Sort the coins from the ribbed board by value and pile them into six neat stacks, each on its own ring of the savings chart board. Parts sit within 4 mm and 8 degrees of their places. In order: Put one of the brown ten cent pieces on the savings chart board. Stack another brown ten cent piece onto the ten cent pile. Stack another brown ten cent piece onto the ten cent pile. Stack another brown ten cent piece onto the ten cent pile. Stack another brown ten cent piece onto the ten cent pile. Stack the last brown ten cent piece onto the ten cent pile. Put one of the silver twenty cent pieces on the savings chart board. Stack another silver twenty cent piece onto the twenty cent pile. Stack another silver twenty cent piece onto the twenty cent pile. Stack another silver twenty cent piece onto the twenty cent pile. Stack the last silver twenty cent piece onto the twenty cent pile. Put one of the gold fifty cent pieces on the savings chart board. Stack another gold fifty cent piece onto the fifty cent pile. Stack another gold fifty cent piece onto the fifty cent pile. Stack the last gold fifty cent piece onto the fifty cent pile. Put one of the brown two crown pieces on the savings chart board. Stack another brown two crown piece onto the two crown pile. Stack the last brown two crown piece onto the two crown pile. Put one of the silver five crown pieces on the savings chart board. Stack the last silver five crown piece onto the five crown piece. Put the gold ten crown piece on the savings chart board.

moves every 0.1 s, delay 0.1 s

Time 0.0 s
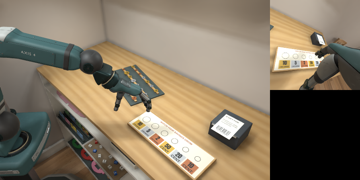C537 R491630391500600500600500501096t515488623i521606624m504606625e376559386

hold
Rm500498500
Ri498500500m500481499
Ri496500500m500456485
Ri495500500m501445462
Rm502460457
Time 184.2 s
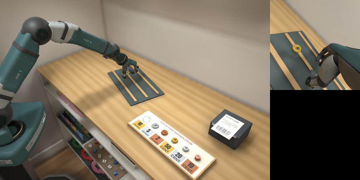C537 R484666500500600499573501568020t517522606i517571607m506544574e410567427

R487507535501495500500
R491507525500496500500
R494507516
R497504508501499500500
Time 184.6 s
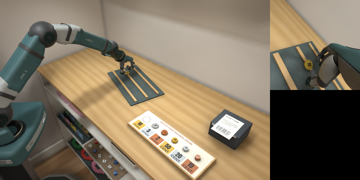C537 R479669515500600499567501574020t517522606i517571607m506544574e410574435

hold
hold
R499504500
R499508500
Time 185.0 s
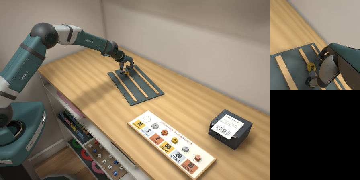C537 R479670517500600500567500574020t517522606i517571607m506544574e410575436

R500508499
R500505499
hold
hold
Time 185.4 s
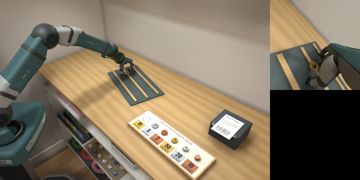C537 R478673517500600500567500574020t517522606i517571607m506544574e411576437

Rt501505500i501495500
hold
Ri500495500
Rt500499500i499500500
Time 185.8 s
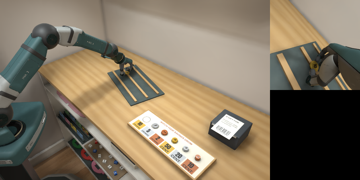C537 R478673517500600500567500574015t517525607i517568607m506544574e411576437

Rt499500499i500498499m500500499
Rt500503498i501496498m500500497
Rt500502499i501497499
R500496500t500504499i500496499m500500497
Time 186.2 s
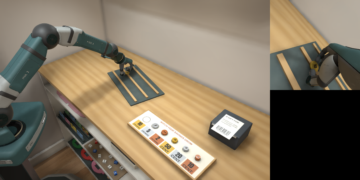C537 R478673517500600500567500574015t517525606i518567607m506544572e411576437

R501492499i501495499m500500497
R501488496t500505498i501494498m500500497
R503487491500501500500t500506498i501493498m500500497
R505487481500503500500
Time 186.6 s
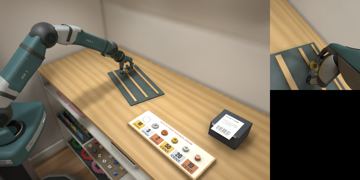C537 R479669516500600500567500574015t517525607i518567608m506544568e410575435

R508487471500504500500m500500497
R510491462500506500500
R513496455500507500500m500500497
R514500452499507500500
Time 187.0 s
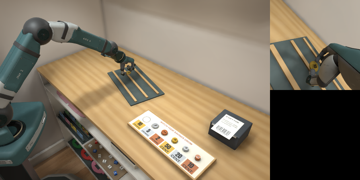C537 R482665503500600501572499569015t517525607i517567608m506544565e409568429

R514500451499508500500
R514500452500508500500m500501499
R514500451500509500500
R514500451499509501500
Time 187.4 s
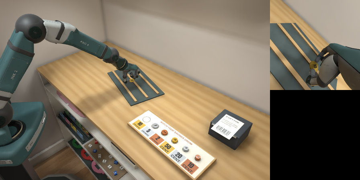C537 R488665480500600501581499558016t517525607i517567608m506545563e409561417

R515500451499509501500
R515499451499509500500
R514500450500509500500
R514500450500509500500
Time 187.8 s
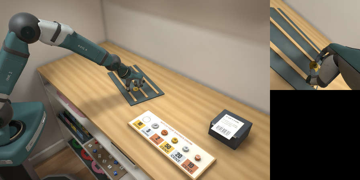C537 R493665462500600500588500548016t517525607i517567608m506545563e409559411

R514500450499509500500
R515499451499509500500
R515500450500510500500
R514503450500510500500
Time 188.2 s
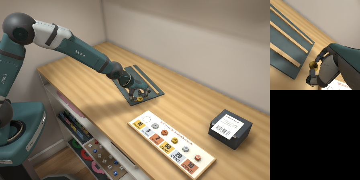C537 R499665441500600500593500536016t517525607i517567608m506545563e409556404

R514506451499509500500
R513507456499508500500
R510508464500507500500
R507508474500505500500
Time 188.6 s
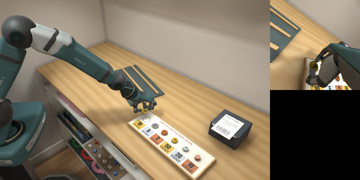C537 R504667422500600500597500523016t517525607i517567608m506545563e412557397

R504507483500503500500
R503504490
R501501496
R500500499500500499500
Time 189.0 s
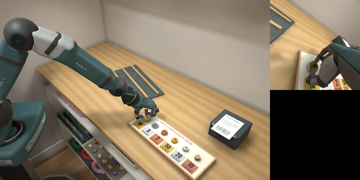C537 R505670416500600500598500519016t517525607i517567608m506545563e414558395

hold
hold
R500504499
R500508499
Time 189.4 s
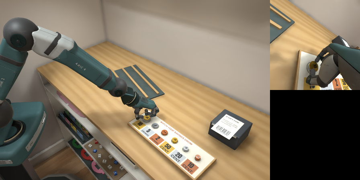C537 R505670416501600500598499519016t517525607i517567608m506545563e414558395

R500507499
R499505500t500505498i501495498
Rt500502499i500498499
Rt500499500i500501500
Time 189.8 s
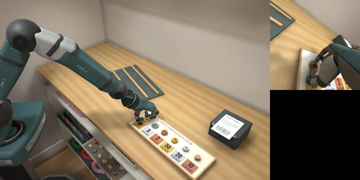C537 R505673416500600500598500519016t517525607i517567608m506545563e415559395

Rt500497500i500503500
hold
Rt500499500
R501499500
R501496500
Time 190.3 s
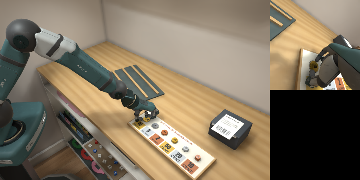C537 R505673416500600500598500519019t517523607i517569608m506545563e415559395

R500491500t499495500i499507500m500499503
R498484499t498494500i499507500m500500506
R496477499m500500506
R492468498t500498500m500500506
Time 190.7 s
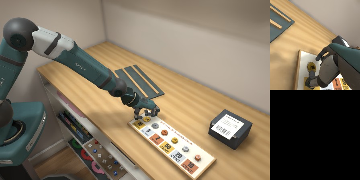C537 R505668416500600500598500519027t516518607i516576608m506544567e411556394

R488463497m500499505
R483460496m500499504
R479461495
R475464494
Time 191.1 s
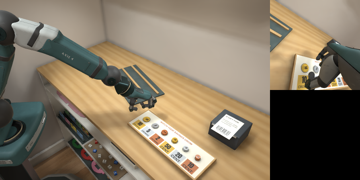C537 R500654415501600500598499519028t516517607i516577608m506543573e401550392

R474470494
R477478495500500501500
R483486496
R490494497
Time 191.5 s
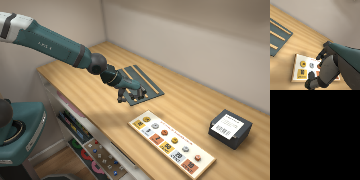C537 R488640412501600500598499518028t516517607i516577608m506543574e384544389

R497498499
hold
hold
hold
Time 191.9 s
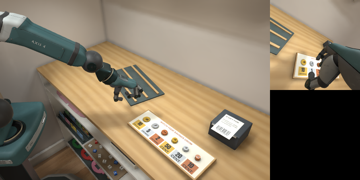C537 R487639412500600500598500518028t516517607i516577608m506543574e383544389

hold
hold
hold
hold
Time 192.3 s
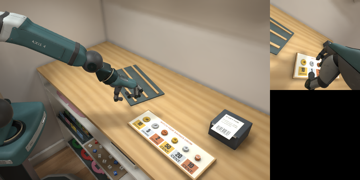C537 R487639412500600500598500518028t516517607i516577608m506543574e383544389

hold
hold
hold
hold
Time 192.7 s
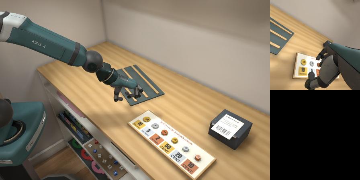C537 R487639412500600500598500518028t516517607i516577608m506543574e383544389

done
